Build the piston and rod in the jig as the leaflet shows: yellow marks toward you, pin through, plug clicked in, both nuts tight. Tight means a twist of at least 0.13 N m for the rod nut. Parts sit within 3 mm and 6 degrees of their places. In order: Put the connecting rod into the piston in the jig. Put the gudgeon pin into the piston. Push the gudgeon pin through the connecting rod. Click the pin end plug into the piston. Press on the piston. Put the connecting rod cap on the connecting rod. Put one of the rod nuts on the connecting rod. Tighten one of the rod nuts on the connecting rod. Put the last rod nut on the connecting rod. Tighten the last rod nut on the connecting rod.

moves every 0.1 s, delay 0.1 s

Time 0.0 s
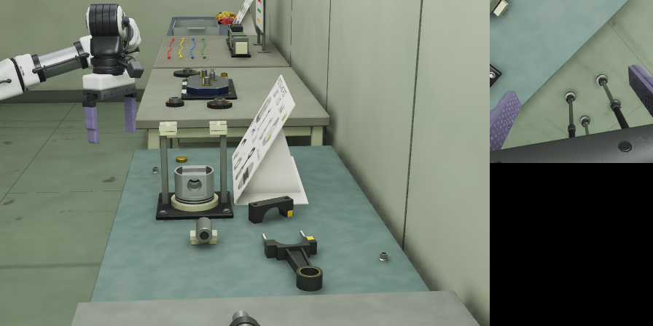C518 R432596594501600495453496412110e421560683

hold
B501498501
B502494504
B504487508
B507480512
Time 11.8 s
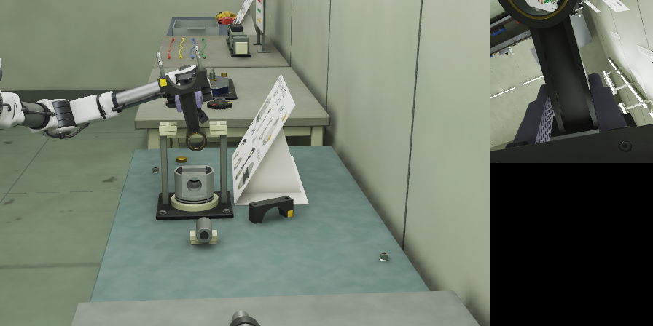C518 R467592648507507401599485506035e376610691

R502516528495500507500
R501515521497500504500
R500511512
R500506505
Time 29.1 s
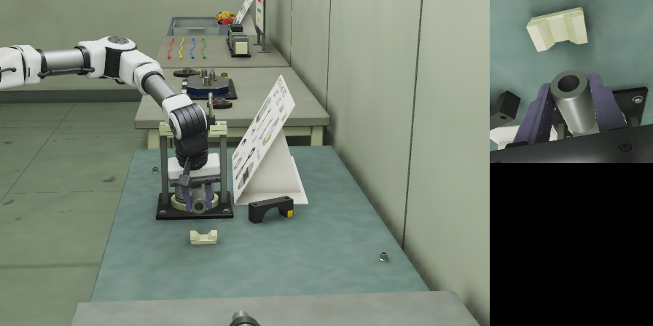C518 R473643619507594535401510493035e422566669

R492503542501500492500
R495502532501500495500
R497501524501500497500
R499500515
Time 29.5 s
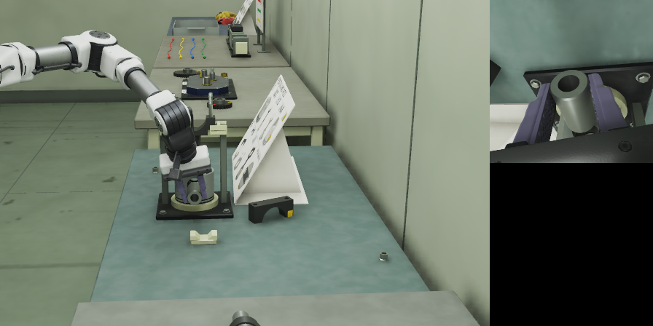C518 R470645636517592535402520494035e406564683

R499499509
R500499504
hold
R500499500
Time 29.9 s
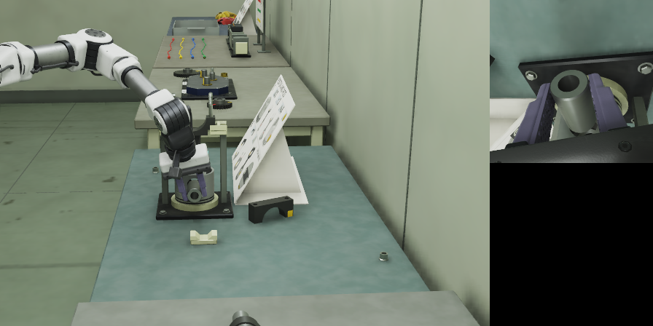C518 R469645639517592535402520494035e405563684

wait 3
R500499501
R500499503
R499499505
R499498506501500499500
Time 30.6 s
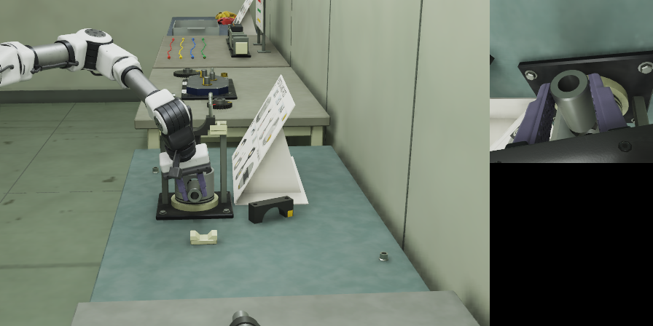C518 R469645639517592535402520494035e404563684

R499498506
R499499506
R499499507
R500499507
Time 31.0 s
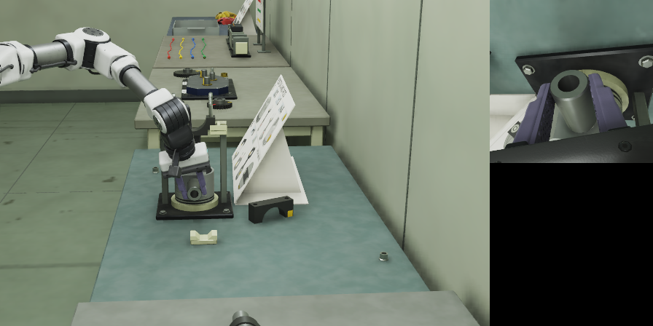C518 R469645642518592536402521494035e402562685

R500499506
R499499506
R499499506
R499499506
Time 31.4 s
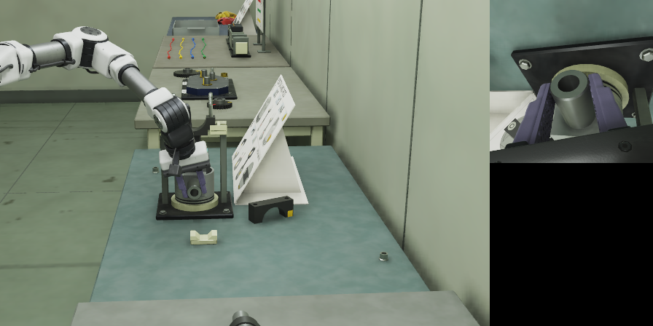C518 R469645644518592536402521494035e401562686

R500499505
R500499506
R500499506
R500499506
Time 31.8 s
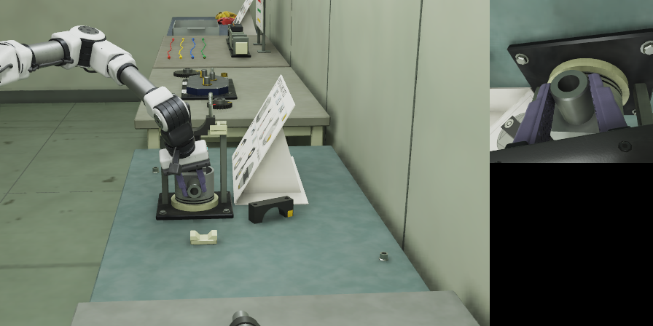C518 R469645647518592536402521494035e399562687

R499499506
R499499507
R500499508
R500499508
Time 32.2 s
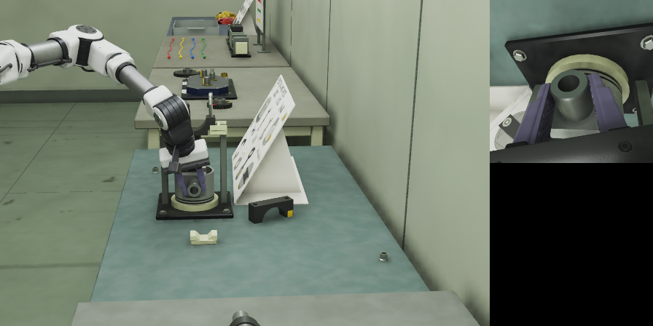C518 R468645648518592535402521494035e398561688

R500499504
R500499502
hold
hold
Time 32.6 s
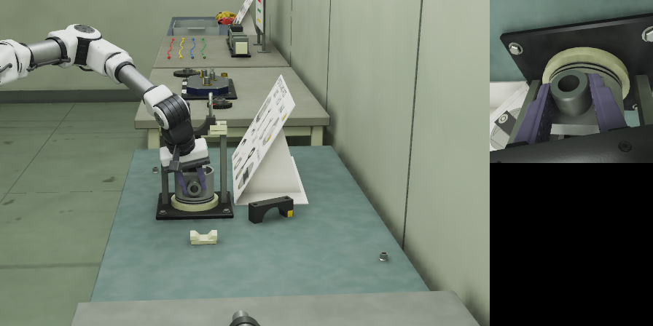C518 R468645651517592536402521493035e397561688

R500500501500500500511
hold
hold
hold
hold
